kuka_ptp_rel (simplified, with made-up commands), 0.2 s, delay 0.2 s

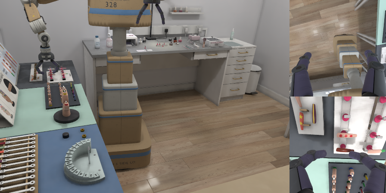R joints 28 77 -70 104 -51 -21 7, 211 -474 819, 0 0 -100, -18 98 0, 48, tips 0 -33 130, 0 32 131. L joints 125 11 -104 91 -84 33 -103, 386 135 1186, 0 0 -100, 0 -100 0, 126, tips 0 75 146, 0 -74 147. Torso joints 612. Base. Camera 1801 -176 1412, -88 19 -43, 18 98 5

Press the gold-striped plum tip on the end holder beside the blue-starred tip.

R: PTP_REL {A1 0.08, A2 -0.09, A3 0.07, A4 -0.09, A5 -0.16, A6 0.01, A7 0.01}
R: GRIP(48.3)
